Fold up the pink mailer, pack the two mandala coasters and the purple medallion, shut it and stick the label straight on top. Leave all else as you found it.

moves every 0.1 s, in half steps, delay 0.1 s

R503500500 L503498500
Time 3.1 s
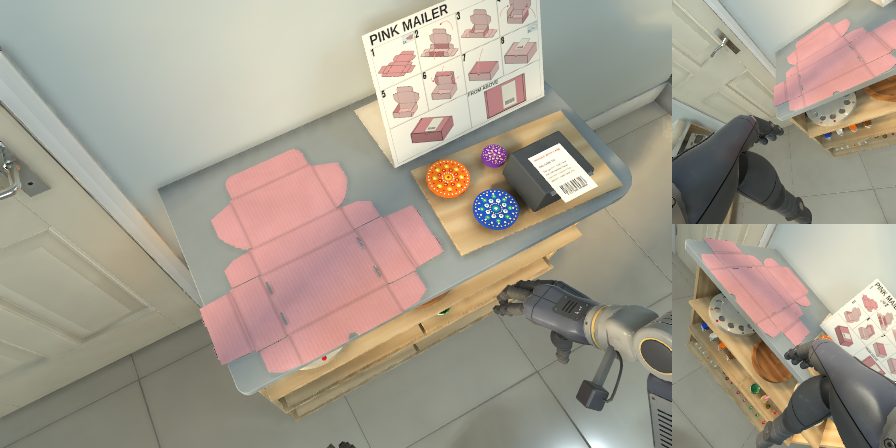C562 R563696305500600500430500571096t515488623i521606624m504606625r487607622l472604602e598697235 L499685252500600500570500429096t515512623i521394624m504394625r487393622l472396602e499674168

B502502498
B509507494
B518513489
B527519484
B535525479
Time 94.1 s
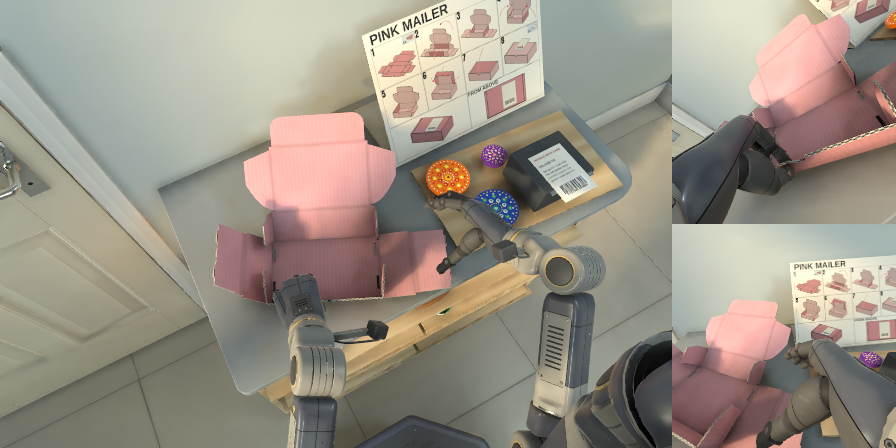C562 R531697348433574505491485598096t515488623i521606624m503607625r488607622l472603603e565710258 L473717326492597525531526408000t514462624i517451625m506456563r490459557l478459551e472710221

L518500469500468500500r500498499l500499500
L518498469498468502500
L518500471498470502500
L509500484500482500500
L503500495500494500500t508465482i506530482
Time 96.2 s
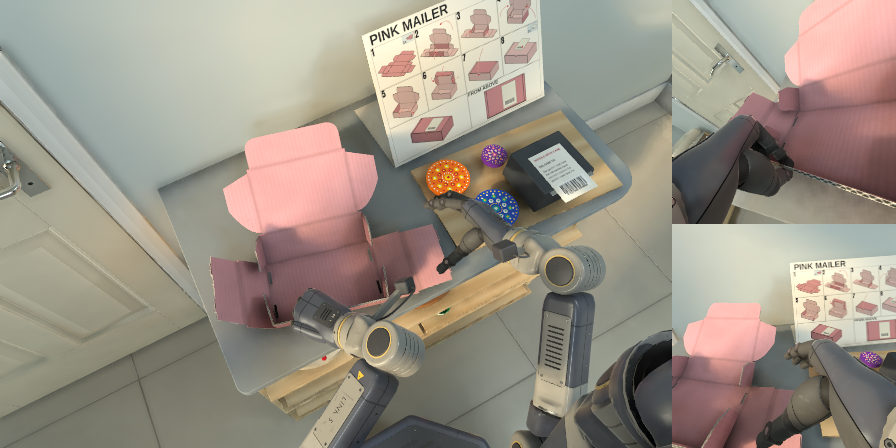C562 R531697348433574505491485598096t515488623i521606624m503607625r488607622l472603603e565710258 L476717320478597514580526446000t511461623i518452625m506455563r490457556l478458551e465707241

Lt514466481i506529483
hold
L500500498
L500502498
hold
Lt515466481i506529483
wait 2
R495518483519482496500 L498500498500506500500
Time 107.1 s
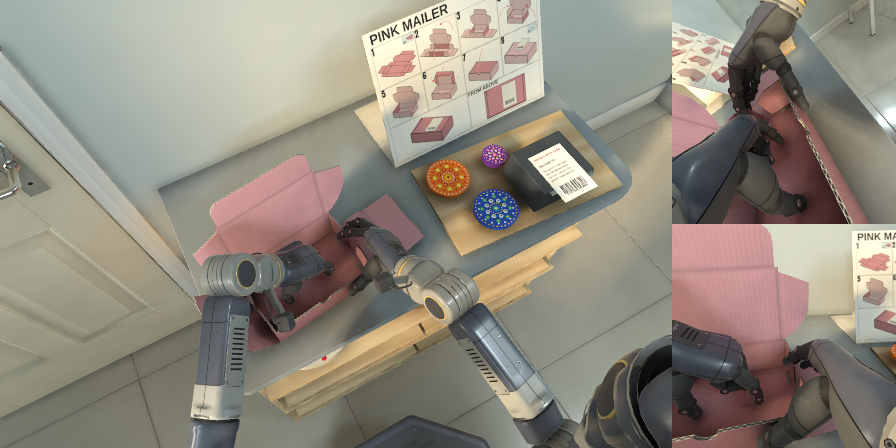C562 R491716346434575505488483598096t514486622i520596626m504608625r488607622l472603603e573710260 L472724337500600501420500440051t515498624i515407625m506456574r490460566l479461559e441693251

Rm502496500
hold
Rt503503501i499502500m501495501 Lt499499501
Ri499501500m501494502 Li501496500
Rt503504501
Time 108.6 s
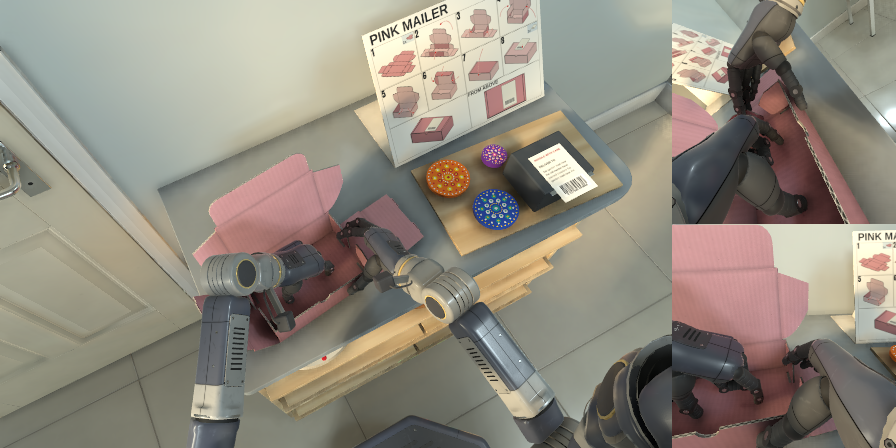C562 R491714346435575505488484598096t515489623i520596626m504605626r488607622l472603603e573710260 L472724337500600501420501440052t515499624i515409625m506456570r490460562l479461556e441693251

R505450527495480497500i500504499m500498500 Lt500494501i501504501m500500497r500500497l500500498
R501472547493466495500t501501500i501506498m499505499e556478646 Lt500495500i500503500r500499498l500499498
R496486562491458494500t498497500i501506498m499506499e537464642 Lt500496500i500502500m500499500r500498500l500499500
R489492573487446493500i501505499e520446647 Lt500497500m500500502r500499502l500500502
R486494579487440493500t498497500 Li500501501m500500503r500500503
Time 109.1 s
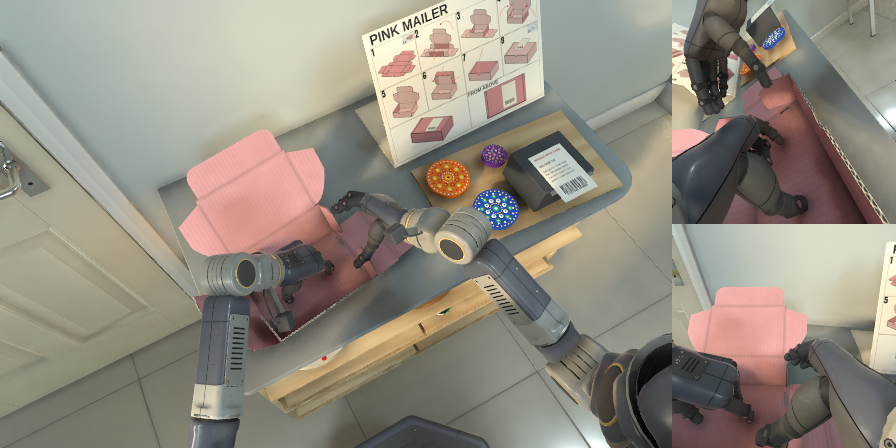C562 R492705355440578482461491592096t517489623i520605624m504605625r488607622l472603603e585706291 L472724337500600501420501440052t515500624i515409625m506456567r490459559l479459554e441693251

R487494577489442494500t499499500m500501500 Lt500497501m500501503l500501502
R489494565491454494500 Li500500501m500500503r500500502l500501502
R493494537494474499500 Lt499498501r500500502
R498498512 Li500499500m500500502l501500502
Lt499496501i500501500
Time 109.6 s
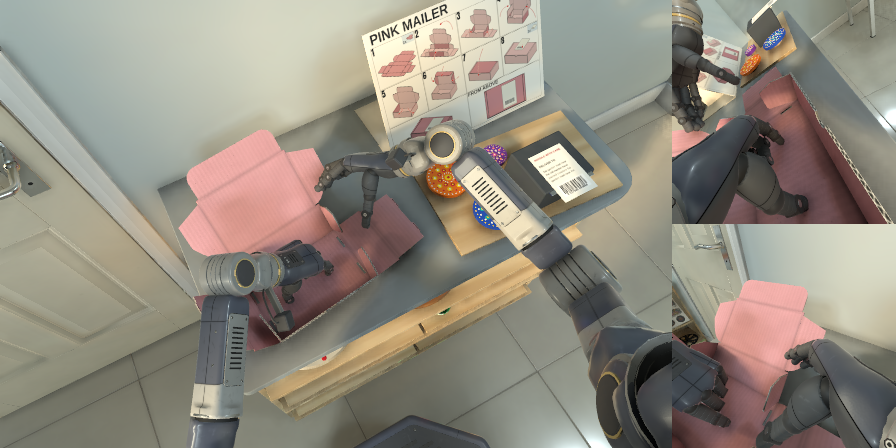C562 R490703369456577454428500569096t515488623i521606624m504606625r488607622l472603603e582687322 L472724337500600501420501440052t516500624i515410626m506456571r491459563l478461557e441693251

Lt499491500i500506500m500500499r499500499l500500499
Lt499490500i500508500m500500497r499500497l500500498
Lt500491500i500506500l500500498
R498504502 Lt499493501i500504501m500500497r500500497l501499498
R497506504 Lt500494501i500503501m500500497r500499498l501499498
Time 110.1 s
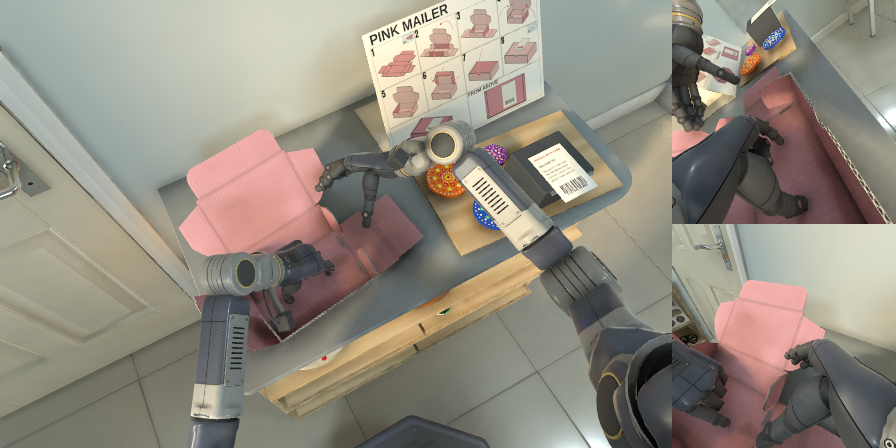C562 R490703369456577454428500569096t515488623i521606624m504606625r488607622l472603603e582688322 L472724337500600501420501440052t516500624i515409625m506457569r490459561l479460556e441693251

Lt500495501i500502501m500500499r500499499
Lt499496500i500501500m500500501r500500501l500500501
Lt499497501m500500502r500500502
Lm500500503r500500503l500501502
Rt499492497 Li499500500l500501502
Rt499489495 Lm500500502r500500502
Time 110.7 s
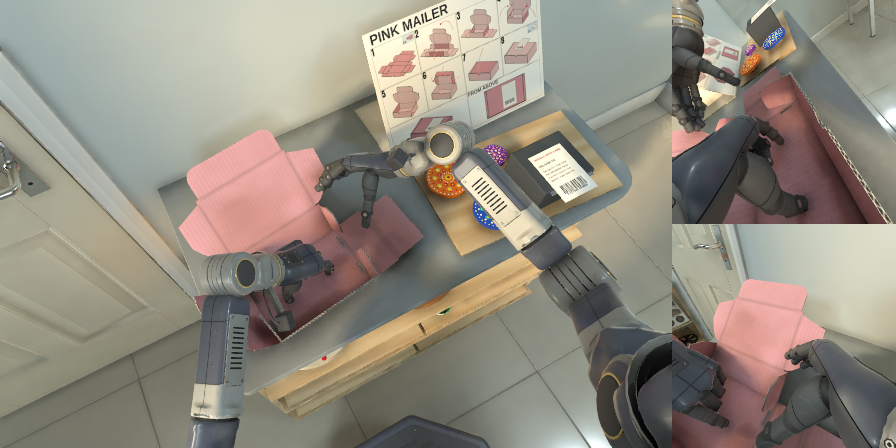C562 R490704370456577454428500569096t515488623i521606624m504606625r488607622l472603603e582688322 L472724337500600501420501440052t516500624i515409625m506457569r490459562l478460556e441693251

Lt499498500i500499500m500500502l501500501
Lr500501501l501500501
hold
Lm500500501r500500501l500500501
hold
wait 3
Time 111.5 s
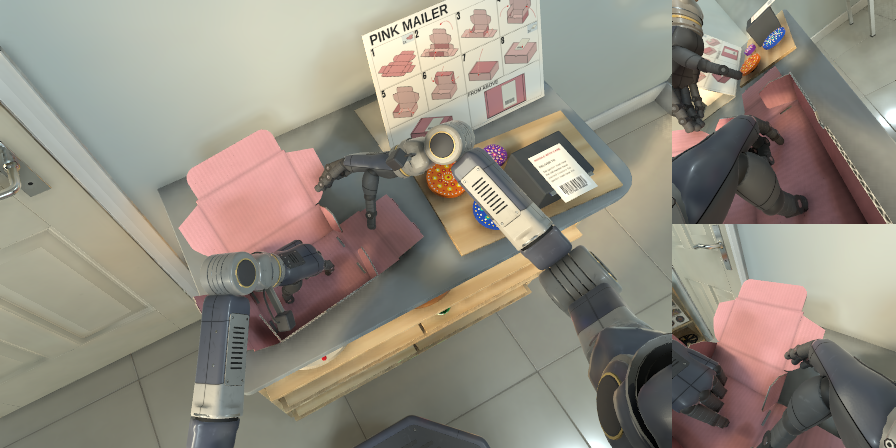C562 R490704370456577454428500569096t514477618i521606624m504606625r488607622l472603603e582688322 L472724337500600501420501440052t516500624i515409625m506457573r490459565l479461558e441693251

R496518497502498500500
R495534493502496500500
R494540491502496500500
R494538491502496500500
R503532486496498497500
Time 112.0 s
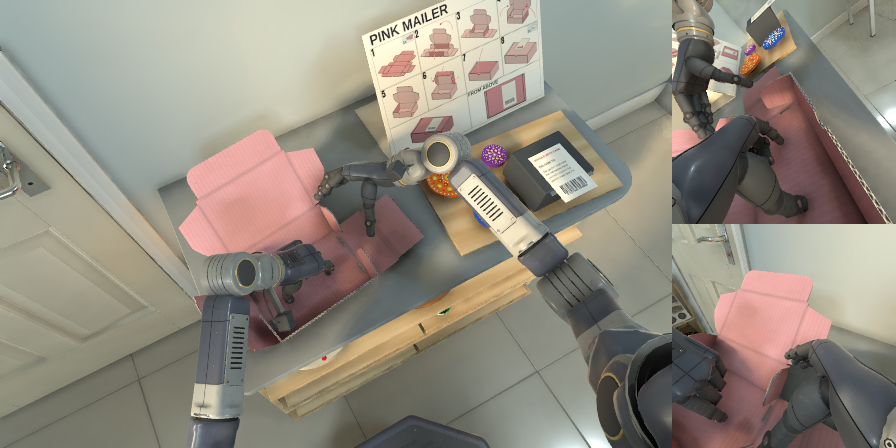C562 R489711368457578454426499567096t514477618i521606624m504606625r488607622l472603603e582690320 L472724337500600501420501440052t516500624i515409625m506457573r490459565l479461558e441693251

R510520482495500495500
R517508477500500498500
R520506469505498503500
R521510465508498510500m499492502
R521516465510498510500i500497501m498489502e521534445
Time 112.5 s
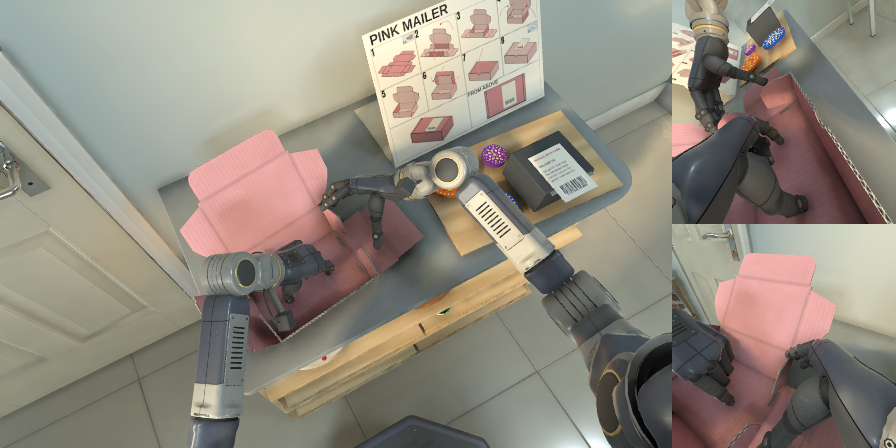C562 R492713363455578457426495567096t514477618i522609623m505616623r488607622l472603603e584694314 L472724337500600501420501440052t516500624i515409625m506457573r490459565l479461558e441693251

R522520464508500510500m498486503
R520522463505502507500i500499501m497483504
R515524464500506502500t500501501i500502500m497481505
R509526465494510499500i499502499m497480505
R499514473496518501500t500499500i497498500m503499500
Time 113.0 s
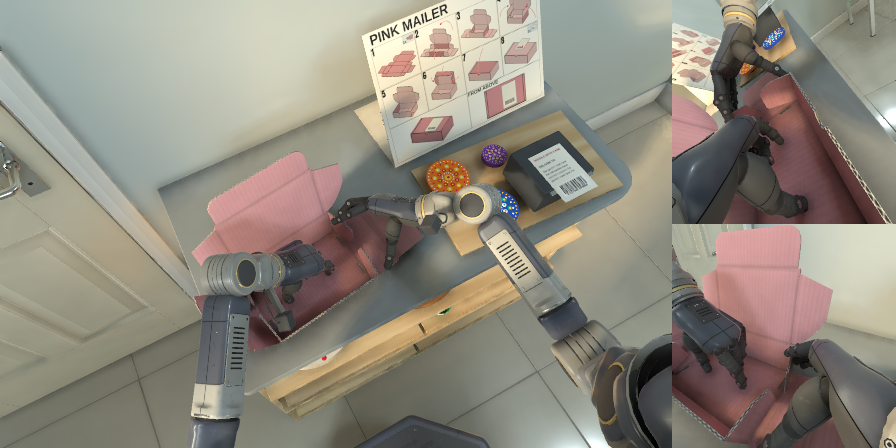C562 R498716355445576466431482570096t514477619i524610623m501606625r487607622l472603603e587704296 L472724337500600501420501440052t515500624i515409625m506457573r490459565l479461558e441693251

R492512478497526504500t500499499i496496501m503502499
R484510478495538503500i496495502m504502499
R480506478496546501500i496493503m504501500
R477504481496548497500i496492503m504501500
R475502485495546495500t501506503i497496502
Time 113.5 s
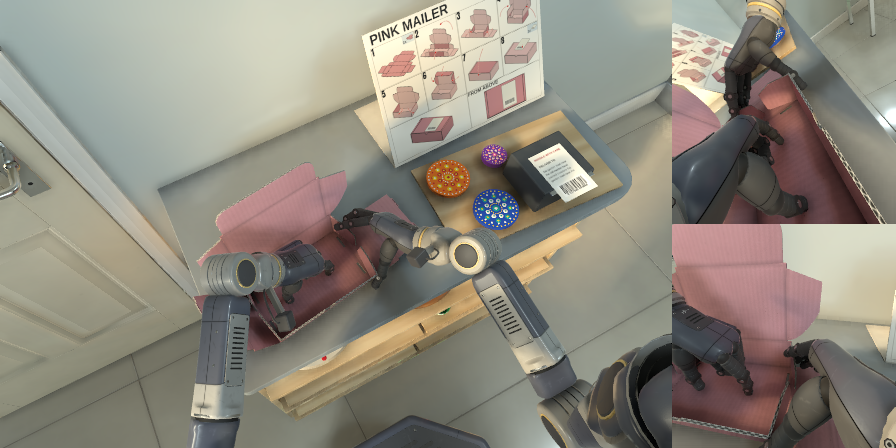C562 R495717350434574485459482589096t512476618i524607624m502611624r488607622l472603603e579710274 L472724337500600501420501440052t515500624i515409625m506457573r490459565l479461558e441693251

R472500486497546495500t501505503i498502499m502497501
R474500489499542496500i499505498m501495501
R483500493498526498500t499500501i499506498
R492500498498510500500t500501500i500507497m501494501
Rt502501500i500505498
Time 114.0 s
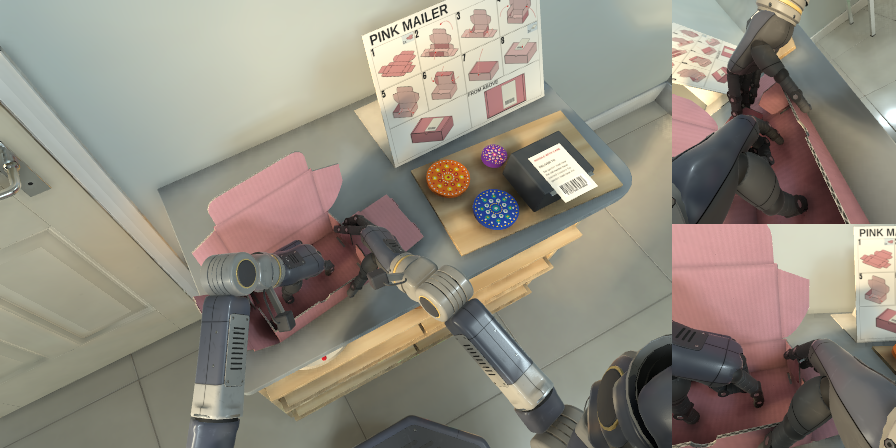C562 R490717347435576506490484598096t511480620i522606624m504613623r488607622l472603603e575710265 L472724337500600501420500440052t515500624i515409625m506457573r490459565l479461558e441693251

hold
hold
Ri499502499
R500502502500500500500t502502501
R503502505500490500500
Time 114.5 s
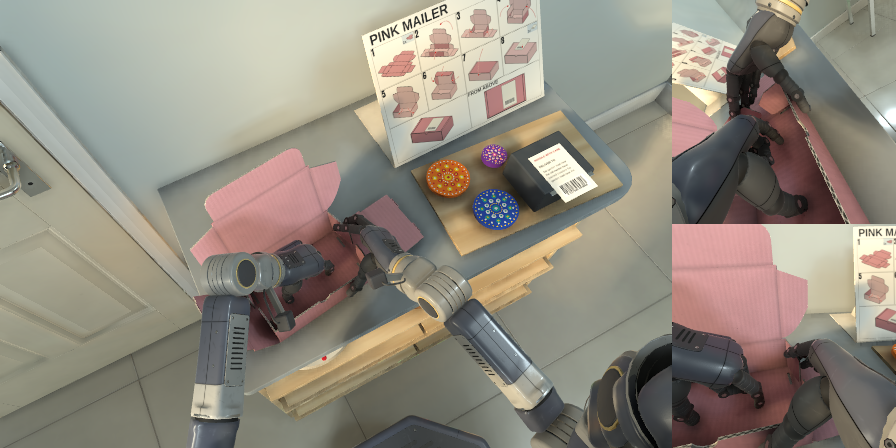C562 R489717348435576506490484598096t512479619i523607624m504613623r488607622l472603603e575710265 L472724337500600501420500440052t515500624i515409625m506457573r490459565l479461558e441693251

R507502505498478500500t501502501
R511500508498472500500t499503501
R511502506498470500500
R511502504496470499500
R511502498493470496500
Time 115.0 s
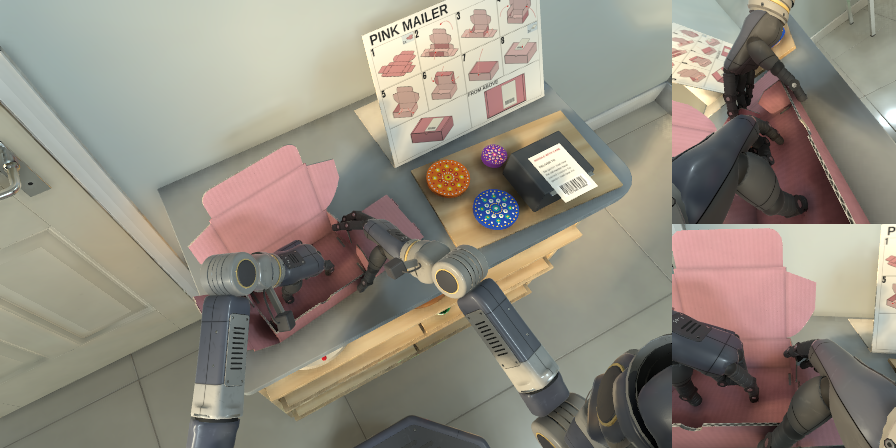C562 R492716348436576491469484594096t512482620i524608623m503613623r488607622l472603603e577710269 L472724337500600501420500440052t515500624i515409625m506457573r490459565l479461558e441693251

R509504496493478496500
R504506493492490498500m503491502
R500508490492498498500
R500508490495500497500
R500508490495498497500m503489503
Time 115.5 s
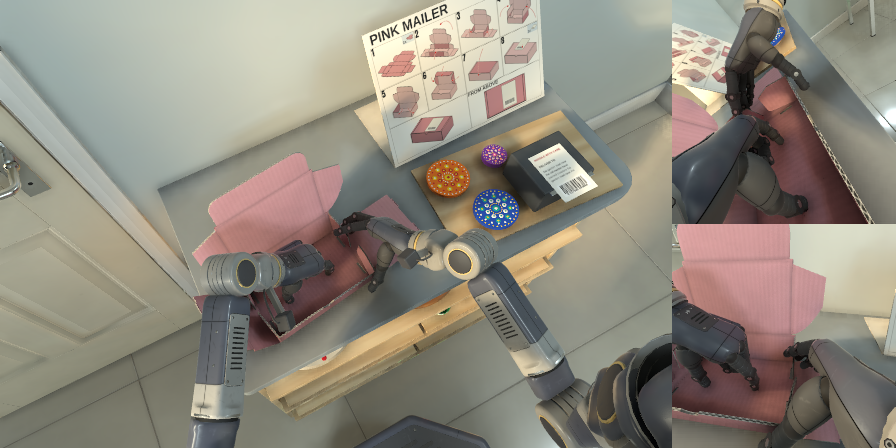C562 R495717347439577481458489590096t512482620i525608623m502615622r488607622l472603603e579710275 L472724337500600501420501440052t515500624i515409625m506457573r490459565l479461558e441693251

R497506493495498497500
Ri498503499
hold
R498502502500500500500 L498502502500500500500
Ri497501499
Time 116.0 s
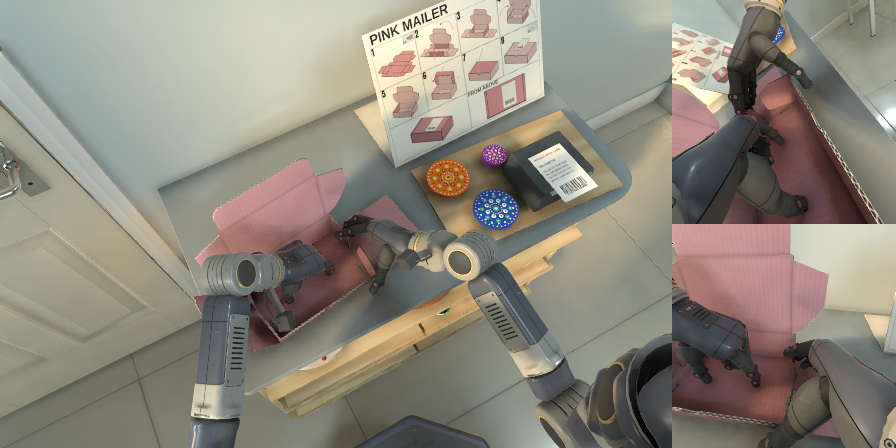C562 R495717346440578480457491590096t512482620i525609623m502615622r488607622l472603603e579710274 L472724337500600501420500440052t515499624i515409625m506457573r490459565l479461558e441693251

Lt500499500
Rt500501500m503495501
R501502496
R501502496 L501506496
R502504490496500499500i497501500 L502520492
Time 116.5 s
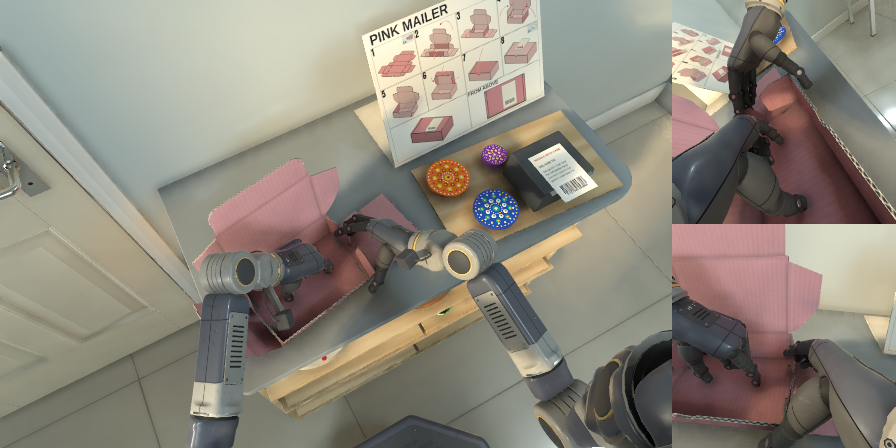C562 R495717346440578480457490590096t512483620i525609623m502613623r488607622l472603603e579710274 L472724338500600501420500440051t515499624i515408625m506457573r490459565l479461558e441693251

R503506486494498499500i497500500 L502532488498500500500
R500498500500500500500t500499500 L500500498500500500500
hold
Rm503495501 L500500502
Rt500501501m503497501
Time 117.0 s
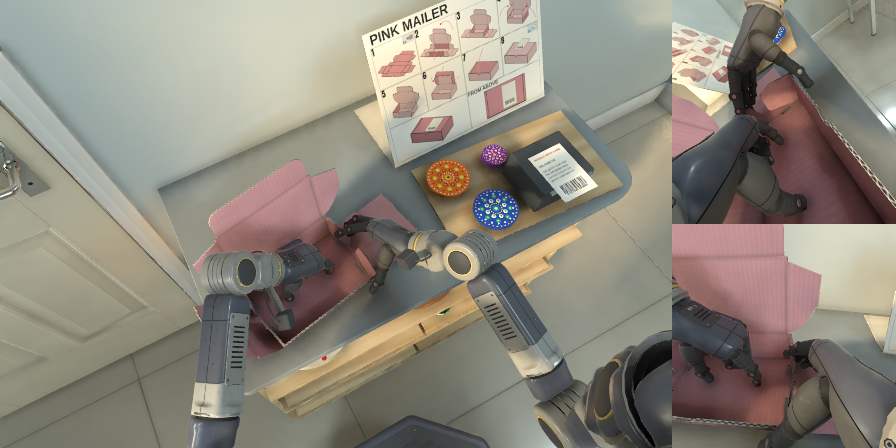C562 R495717346440578480457491590096t512482620i525608623m502611623r488607622l472603603e578710274 L472724338500600501420500440051t515498624i515409625m506457573r490459565l479461558e441693251

hold
Rt500501500i497500500
R501506494496500499500m504497501 L499514496t501501500i500499500m500500502r500500502l500500501
R504510489494498499500i497499501 L500528492498500500500
R502508488 L498534491m500500501
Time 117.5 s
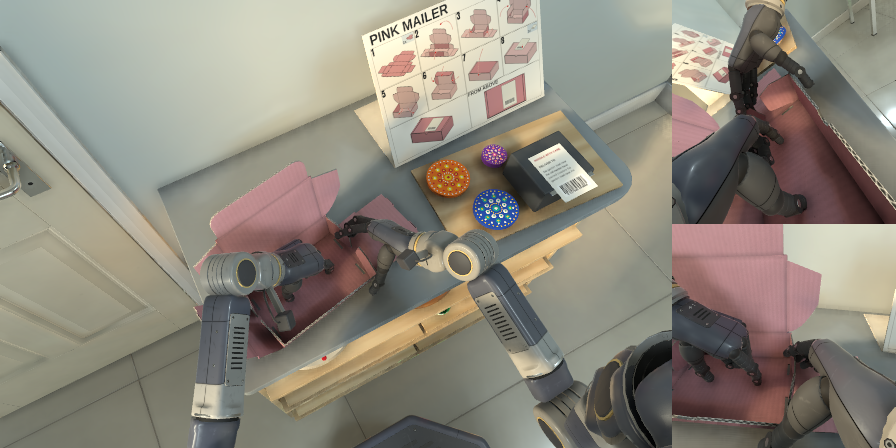C562 R496717345441578479457492590096t512483620i525608623m502613623r488607622l472603603e578710273 L472724338499600502420501440051t514498624i515408625m506457574r490459566l478461559e441693250

Rm503495501
R498504500m503493502
Lt502502501
Ri497501499
R498500502500500500500i497502499 L498502500500500500500t503502501
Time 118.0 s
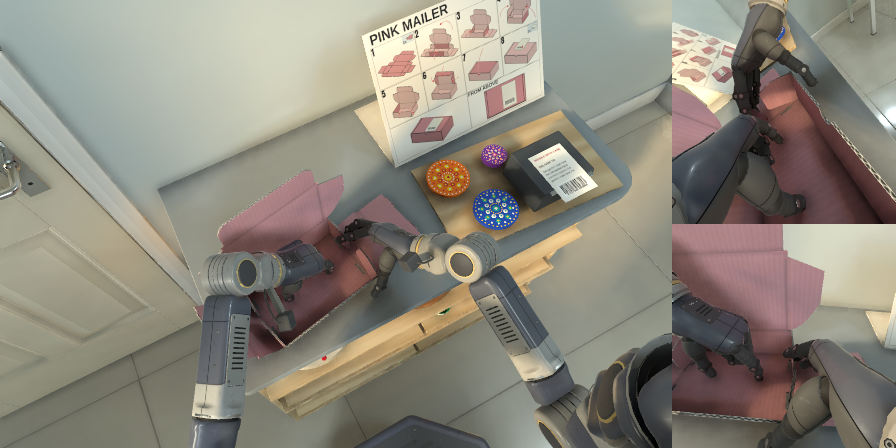C562 R496718344441578478457493590096t512483620i525607624m503614623r488607622l472603603e578710273 L472724338499600501420500440051t514498624i514408625m506457574r490459566l478461559e441693251

Rm502494501 L498502500
Ri497504498m502494501 Lt501501500i501501501
Lt499499499
R501502496i497503499m502494502
Rm502492502 L500504498
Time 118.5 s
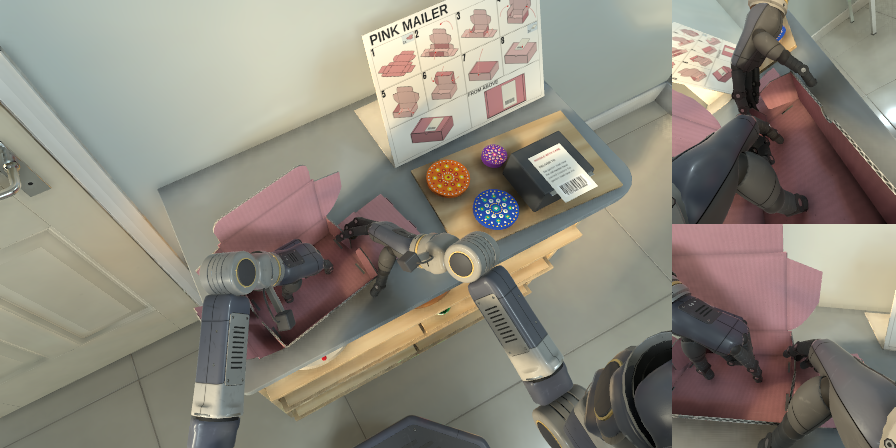C562 R496717345441578479457492590096t512483620i525607623m503614622r488607622l472603603e578710272 L472724338499600501420500440053t516499624i515407626m506457574r490459566l478461559e441693251

R501504496496498499500 L501518496498500500500i500501500
R499504496494498499500 L502532492t499499500
R499504496 L502536490496502499500
R498504498 Li501501500
Ri498501499 Lt501498501i502501500
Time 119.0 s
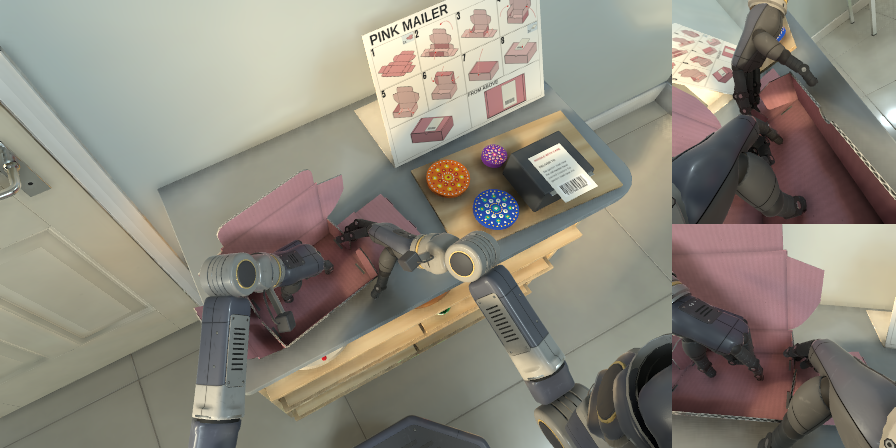C562 R496718344441577477457493590096t512483620i525608623m502614622r488607622l472603603e578710273 L472724337500600501420501440053t514500624i513407625m506457574r490459566l478461559e441693250

Ri498502499
Rt502501501 Li503501500
Rt503511504i498504498m502491502 Lt502497501
Rt504516504
Rt504518503 Li503501501
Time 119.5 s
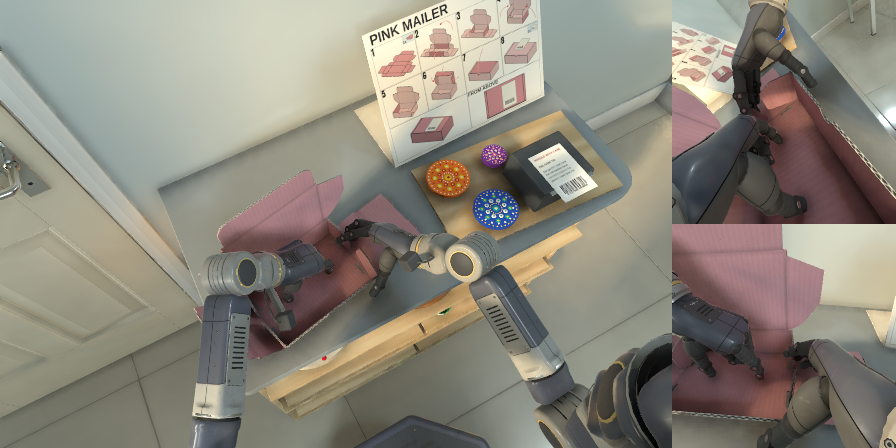C562 R496718344441577477457493590096t514489623i525607623m502614622r488607622l472603603e578710273 L472724338499600501420500440053t514500624i514407625m506457574r490459566l478461559e441693251

Rt504518501
Rt504520500i498504499
Rt504520500 Lt502496501i503502501
Rt504518499m502490502
Ri497501499 Li504502501
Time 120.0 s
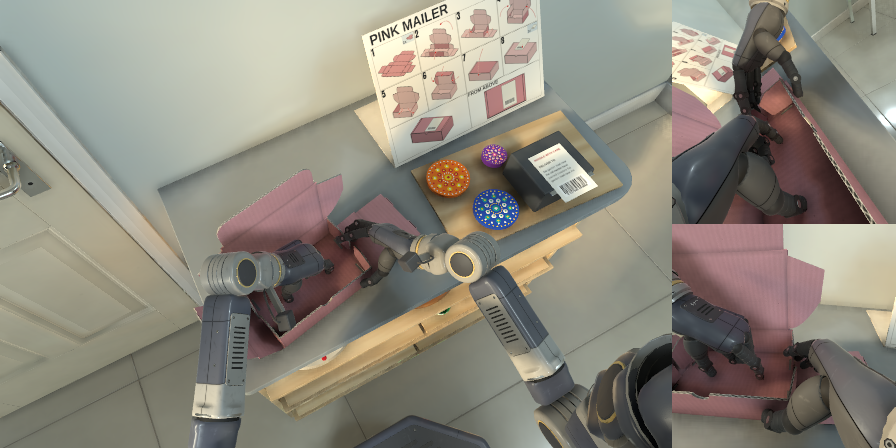C562 R496718344441578477457493590084t519512625i525609623m502614622r488607622l472603603e578710273 L472724338499600501420500440053t514499624i514407625m506457574r490459566l478461559e441693251

Rt503510499
R497500504498500500500
hold
Lt502496501
R498502502 Li503503501
hold
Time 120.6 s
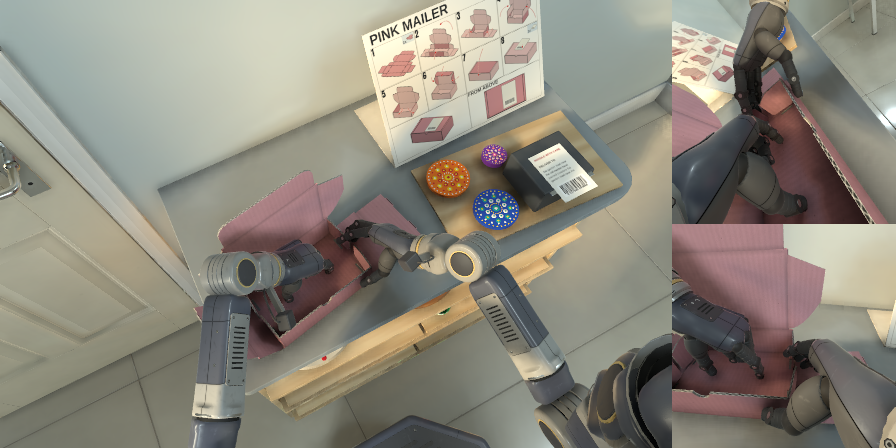C562 R496718344441578477456494590082t520513625i525607623m502613622r488607622l472603603e578710273 L472724338499600501420500439053t515499624i515407625m506457574r490459566l478461559e441693251

R498504500
R500504498
R500504498 Lt502495500
hold
Rt499493500
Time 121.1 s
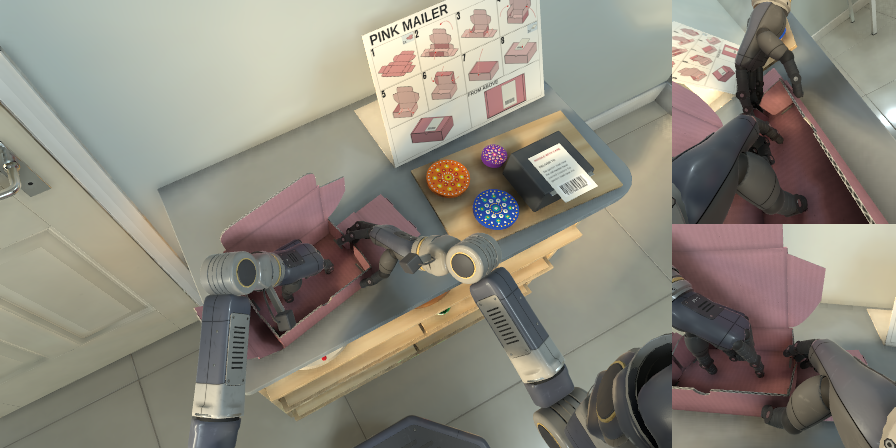C562 R497718343441578477456494590080t521515625i525608623m502613622r488607622l472603603e578710272 L472724338499600501420500440053t515499624i515407625m506457574r490459566l478461559e441693251

R498502500t498490500 L502528492498500500500t502495501
Rt498487499 L501518494498498500500i503504501
Rt498491500 L503510495498496498500
Rt500501500i497503499m503492502 L503502496498496498500
Rt501507501 L503494496498496500500
